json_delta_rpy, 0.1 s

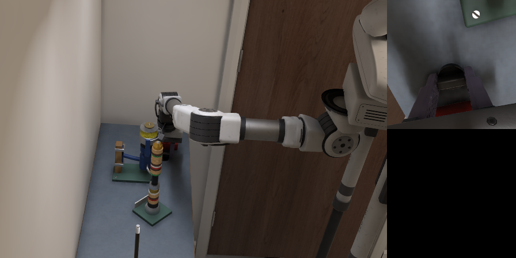R 744 -238 14, 0 0 -100, 99 15 0, 35. Camera 544 1287 1189, 6 -82 -56, -98 -14 10

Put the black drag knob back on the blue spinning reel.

{"arm": {"position": {"x": 0.1, "y": 0.0, "z": 4.7}, "grip": 0.00}}
